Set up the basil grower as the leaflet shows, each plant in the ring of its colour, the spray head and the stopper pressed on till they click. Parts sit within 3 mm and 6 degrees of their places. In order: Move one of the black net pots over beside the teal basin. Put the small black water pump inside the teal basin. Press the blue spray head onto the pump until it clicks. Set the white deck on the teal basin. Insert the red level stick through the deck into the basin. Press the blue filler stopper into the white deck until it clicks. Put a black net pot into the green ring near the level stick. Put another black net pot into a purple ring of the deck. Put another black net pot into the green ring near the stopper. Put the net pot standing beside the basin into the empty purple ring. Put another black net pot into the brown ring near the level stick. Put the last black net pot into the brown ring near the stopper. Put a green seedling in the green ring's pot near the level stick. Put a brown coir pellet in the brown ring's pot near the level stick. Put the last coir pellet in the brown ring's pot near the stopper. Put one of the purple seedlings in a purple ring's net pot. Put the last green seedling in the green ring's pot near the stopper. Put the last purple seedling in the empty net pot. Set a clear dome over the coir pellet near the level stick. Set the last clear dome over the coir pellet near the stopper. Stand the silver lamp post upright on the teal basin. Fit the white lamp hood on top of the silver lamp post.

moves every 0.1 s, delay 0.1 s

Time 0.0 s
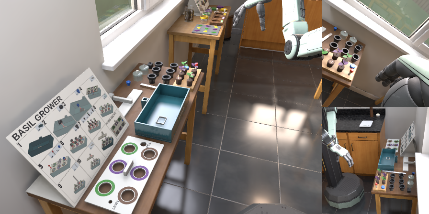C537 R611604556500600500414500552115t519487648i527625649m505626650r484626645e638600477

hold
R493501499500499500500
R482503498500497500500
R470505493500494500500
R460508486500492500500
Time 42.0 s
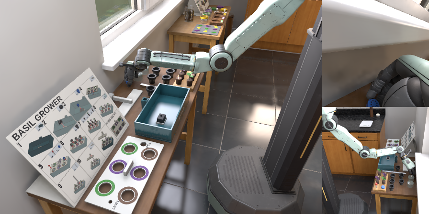C537 R457676541474596505481490598017t520534648i531571650m508571650r487548579e567622501

R502495497i498488496m499491496r500500496
R505486492500499500500r500500497
R510480482500497500500r500500497
R517478470500496500500t502523493i497487496m500490496r500501497
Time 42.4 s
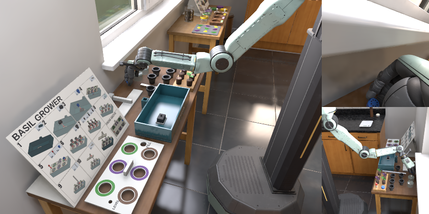C537 R457673539474596505480490597014t520537648i531570650m508571649r487548574e568623500

R522478461500495500500t503525491i497486495m500489495r500501497
R524480456500495500500t503528490i496484494m500487494r500501497
R526483454500495499500t503530488r500501497
R526484455500494499500t503529489m499486493
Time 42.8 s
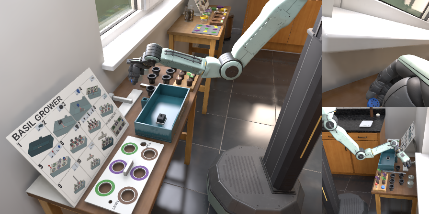C537 R467663523473596504474489596013t520538648i531570650m508571650r487549571e578630494

R525484455500494499500i497483493r500501498
R525485455500494499500
R526486454499494499500m500487494r500502499
R526488453499495499500
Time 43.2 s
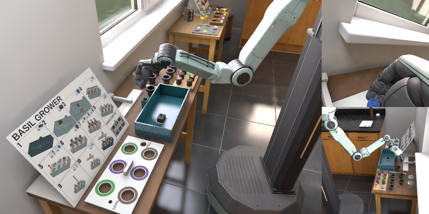C537 R477657505473596502466489593013t520538648i531570650m507570649r487550568e588635488

R526489453500495499500
R526491453500494499500
R526495453499494499500
R527501453499494499500
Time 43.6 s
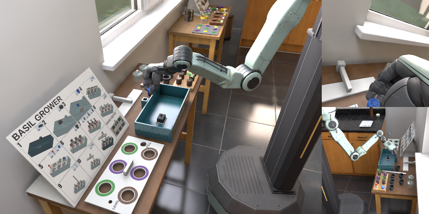C537 R489651484473596500459488590013t520538648i532569650m508571649r487552567e595637483

R524510458499495499500
R518521467500495499500
R511525479500496500500
R505522491499498500500
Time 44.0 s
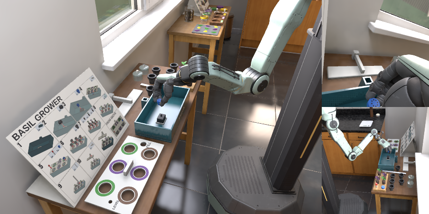C537 R500653465474596498451489587013t520538648i532569650m508571649r487552567e602639480

R501515498
hold
R500501500500499500500
hold
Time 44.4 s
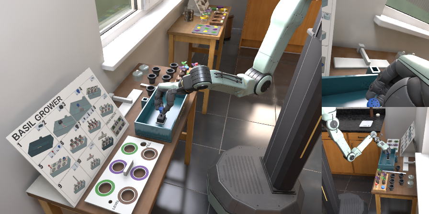C537 R501661461474596497449489585013t520538648i532569650m508571649r487552567e605640480

hold
hold
R499504501499500497500
R498507501499501494500
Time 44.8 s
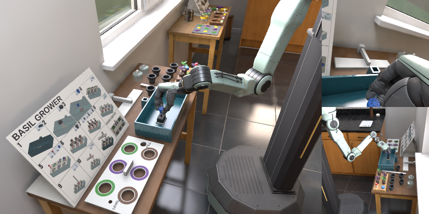C537 R502662461474597496448490585013t520538648i532569650m508571649r487552567e605640481

R498508501499501495500
R498508501
R500508500
R501509501
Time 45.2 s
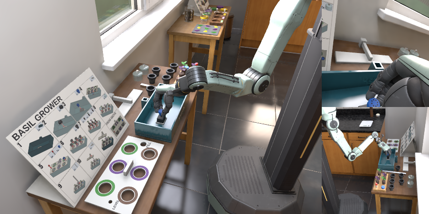C537 R501665461480598495448494585013t520538648i532569650m508570649r487552567e603639480

R500511501
R500512501
R500511501
R500508500
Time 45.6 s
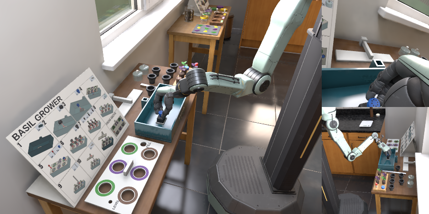C537 R501667461479598495448493585013t520538648i532569650m508570649r487552567e604639480

hold
hold
R500506501t502515496i498491497m500494498
R500505501t500501500i500499500m500499500
R500503501t500499500i500501500m500501500
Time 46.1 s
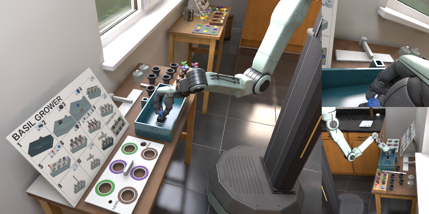C537 R501667461479598495448493585013t520537648i532569650m508570649r487552567e604640480

R500502500
R500501500t500500499i499501500m500501500
R500497499i500501500m500501500
R500488499t500496500i500505500m500506500r500500501
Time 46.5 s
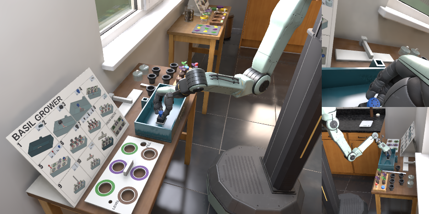C537 R501667461480598495448494585017t520535648i532571650m508572649r487552567e604640480

R499478497500499500500t500492500i500512499m500511500r500498505
R493473485501495498500i499511499m500510500r500499506
R487474471502490497500t499497501i499507500m500505501r500499506
R482481460502488497500t500501500i499501500r500499506
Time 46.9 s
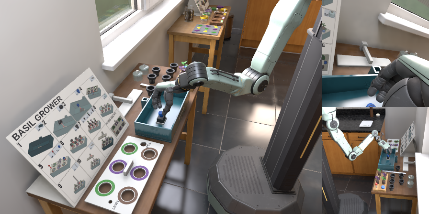C537 R500659458481598495446494584034t520528648i532581650m508582649r487551572e600638478

R480490454502488496500r500498505
R479495453502488497500t500502500i500499500r500498504
R479499453502487497500
R479501453502487497500
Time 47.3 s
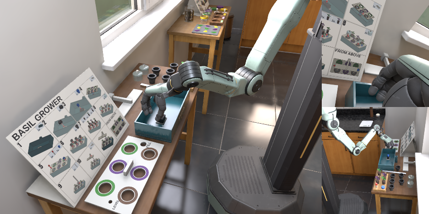C537 R491653439487599496431494572034t520529648i531582650m508582650r487549578e589631467

R478502452501487497500r500500501
R479504451501487497500
R479505453501488498500
R480506455501488498500
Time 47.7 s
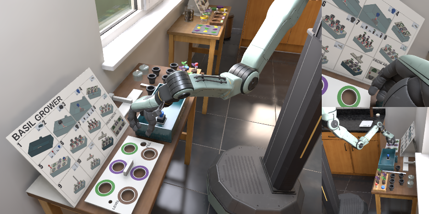C537 R482654418494600498418496556033t520530649i531582650m508582650r487548580e579621456

R482507458501488498500
R484509463501490498500
R486512468500491498500
R489514476499493499500
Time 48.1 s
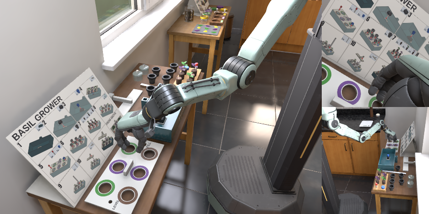C537 R474658399499600501409498542033t520530649i531582650m508582650r487548580e570608445

R494514488499496500500
R498511496499498500500
R499506500
R499502500
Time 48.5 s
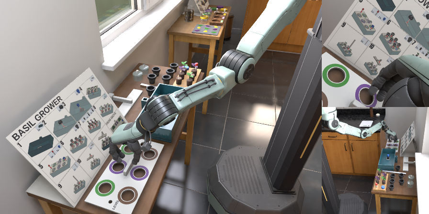C537 R471663392501600501406500535033t520530649i531582650m508582650r487548580e566601441

R500501500500500501500
hold
hold
hold
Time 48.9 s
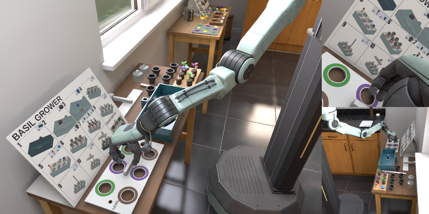C537 R471664392500600501406500534033t520530649i531582650m508582650r487548580e567601441

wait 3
Rt500503500i500497500m500497500
Rt500506499m500496499r500500499
Rt500501500i500499500m500498500r500501500
Rt500502500i500499500m500498500r500501500
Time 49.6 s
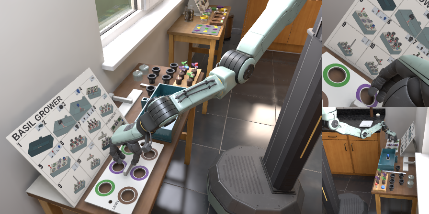C537 R471664392500600500406500535027t520534648i531580650m508579650r487548579e567601441

R501503501t501511497i499494499m500494498r500500498
R501509501500499500500t499500500i500499500m500500499r500499500
R500514500t499497500m500502500
R500516500t499494502
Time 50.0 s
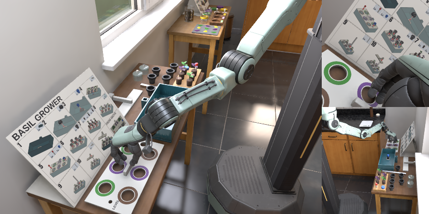C537 R471667392500600501406500534020t520538647i530577649m508577649r487548579e567602441

R500514500m500501501
R500510500499500500500
R500506500
hold
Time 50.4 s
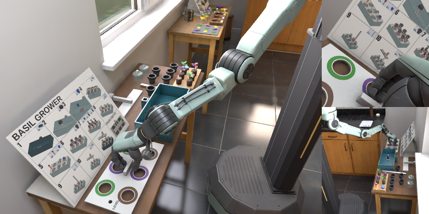C537 R471672392500600500406500534026t519533649i531579650m508579650r487548579e566601441

hold
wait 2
Rt500505500i500497500m500497500
Rt500506500i500496500m500495500
Rt500506500i500495500m500495500
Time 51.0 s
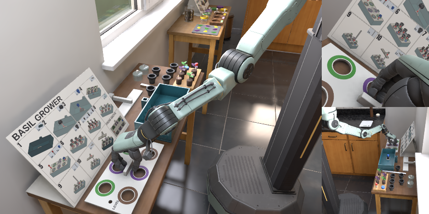C537 R471673392500600500406500534023t519536649i531577650m508578650r487548579e566600441

Rt500506500i500495500m500495500
Rt500505500i500495500m500495500
Rt500505500i500495500m500495500
Rt500500499i500495500m500495500
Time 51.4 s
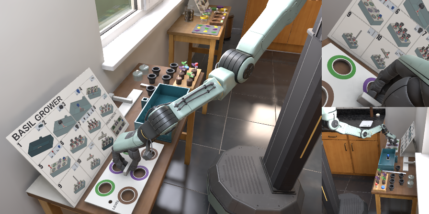C537 R471673392500600500406500534010t519542649i531571650m508571650r487548579e566601441

Rt500504499i500499500m500498499
Rt501514496i499495498m500494497r500501498
Rt503525491i498492496m499491495r500500496
R500495499t503527489i498489495m499489494
R498484496t503526490r500500496
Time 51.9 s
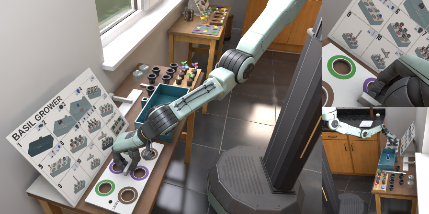C537 R471673392500600500406500534007t519543649i531570650m508570650r487549577e566601441

R496470491i498487495m499488494r500500497
R495457487r500500497
R498457492i497487496r500501497
R503469506
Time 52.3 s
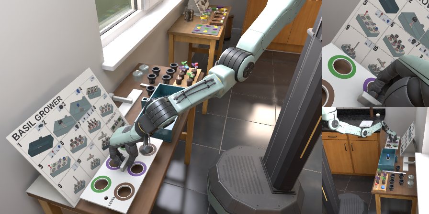C537 R470661389500600500406500534006t519545648i531570649m508570650r487548573e565597439

R508481517r500501497
R509484521
R510485525i498487495r500501497
R513489532
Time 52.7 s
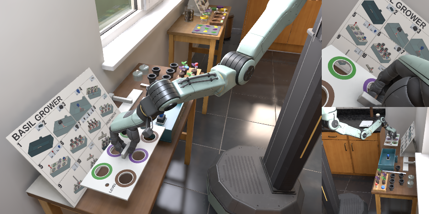C537 R472650394500600499406500534006t519545648i530570650m507570650r487550570e568604443

R516492537
R517494543r500502499
R519495549501499499500
R520497551
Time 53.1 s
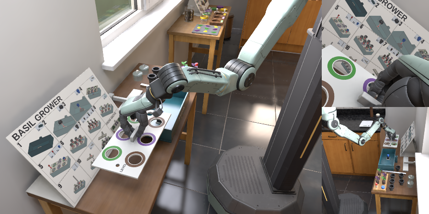C537 R478646407499600499406500534006t519545648i531570650m507570650r487550568e575617453

R521498551
R521499551
R521500552
R520500552
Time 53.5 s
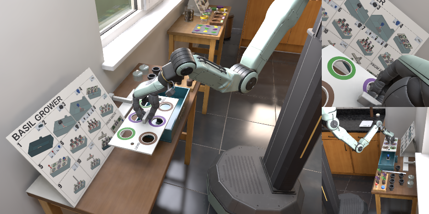C537 R488645432500600500405500533006t519545648i531570650m507570650r487552567e583628467

R520501551
R520503551
R520504550
R519506546
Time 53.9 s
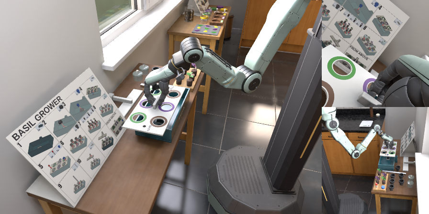C537 R496645452500600500405500532006t519545648i531570650m507570650r487552567e593636479

R516509539
R510512525
R504513511
R501509504
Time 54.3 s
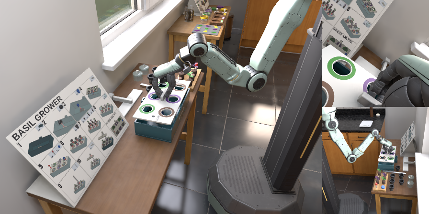C537 R504649471500600500405500533006t519545648i531570650m507570650r487552567e603640487

hold
hold
hold
R501499500500499500500
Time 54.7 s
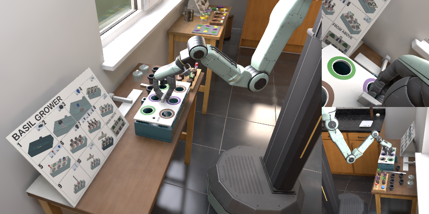C537 R505652473500600500405500533006t519545648i531570650m507570650r487552567e604641488

hold
R501499500499499503500
R502499499499499505500
R502499499499499503500
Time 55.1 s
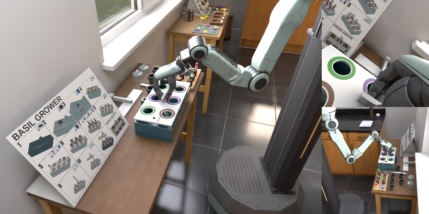C537 R505652472498600500405499531006t519545648i531570650m507570650r487552567e606641488

R501499500t503524491i498487495
hold
hold
R499499499500501504500
